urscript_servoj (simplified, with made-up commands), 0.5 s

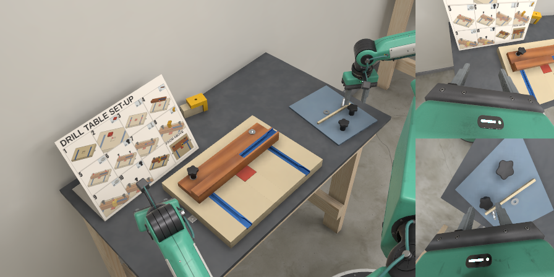R joints 78 113 -96 127 -97 73 -102, 285 -556 898, -1 0 -100, 89 45 0, 50. L joints 50 36 -34 98 -116 71 -9, 718 184 1019, 53 -52 -67, -71 -70 -2, 70. Torso joints 630. Base. Camera 251 758 2013, 31 -62 -72, -93 -37 -7
right: servoj([1.3592, 1.9673, -1.6810, 2.2117, -1.6878, 1.2800, -1.7789])
right: rq_move(139)
left: servoj([0.8657, 0.6283, -0.5877, 1.7026, -2.0253, 1.2452, -0.1532])
left: rq_move(93)
set_torso([0.630])
set_base([0.000, 0.000, 0.0000])

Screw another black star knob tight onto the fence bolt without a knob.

right: servoj([1.3194, 1.9282, -1.7491, 2.1853, -1.7452, 1.1785, -1.7684])
set_base([0.000, 0.000, -0.0001])
